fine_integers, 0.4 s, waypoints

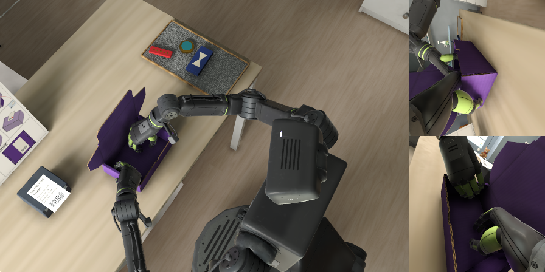R 522 -37 810, -5 0 -100, 65 76 -3, 22, tips 15 28 124, 21 65 125, 4 65 126, -13 65 121, -28 67 109. L 532 107 814, 70 -1 -71, 3 100 2, 5, tips 15 -41 123, 21 -61 124, 4 -61 124, -13 -60 121, -28 -64 109. Base. Camera 71 454 2306, 18 -38 -91, -87 -50 4
52248,-3696,80971,-10676,-29058,296,2174,1499,2846,12427,2094,6495,12534,362,6544,12562,-1284,6520,12127,-2777,6740,10879,53242,10666,81375,508,23646,78,492,1539,-4121,12329,2093,-6114,12443,403,-6111,12429,-1254,-6037,12127,-2780,-6440,10883,0,0,0

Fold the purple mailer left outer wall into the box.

52386,-3749,80878,-10658,-29036,290,2165,1530,2844,12424,2091,6489,12535,360,6525,12555,-1282,6464,12122,-2787,6741,10877,53380,10629,81293,497,23665,87,0,1368,-5417,11829,2061,-5428,12231,377,-5834,12332,-1238,-5759,12062,-2792,-6441,10881,7473,-3034,-503
